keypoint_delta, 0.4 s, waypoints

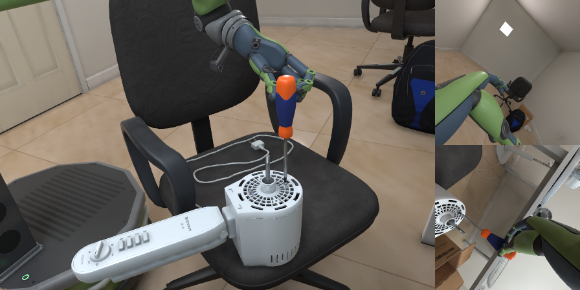R 66 219 531, -5 15 -99, 97 25 -1, 21, tips 27 49 145, 24 87 145, 6 82 147. L -294 -27 1282, 96 27 -11, -15 12 -98, 118, tips 15 27 141, 23 -110 144, 6 -110 144. Camera 987, -5 52 86, 100 10 0

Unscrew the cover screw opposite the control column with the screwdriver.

R500498498514503500486497500t501540485i500477496m500484496 L500500500500500500500500500
